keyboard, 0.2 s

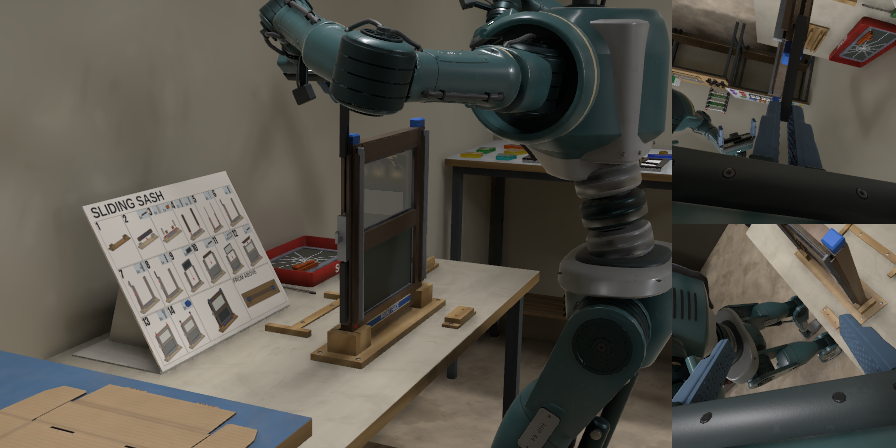R 293 89 1805, -31 72 -63, -55 40 73, 102. L 9 110 1475, 38 58 72, -89 0 46, 9. Base. Camera 558, 0 21 98, 100 0 0

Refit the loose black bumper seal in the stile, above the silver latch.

L> a1 f7 s1 x2
